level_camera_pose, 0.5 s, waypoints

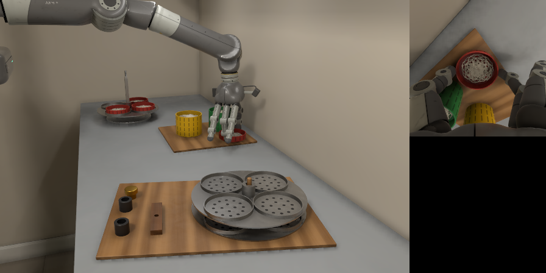R 95 396 1193, 6 100 -3, -41 0 -91, 94, tips 0 -61 176, 30 120 161, 0 56 178, -30 124 157. Base. Camera 434, 0 33 94, 100 1 0
R524599548506600497459500409094t500500500i500500500m500500500r500500500 B500500500

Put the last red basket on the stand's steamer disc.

R524595548506600497460500408077t500505501i500496503m500493500r500485511
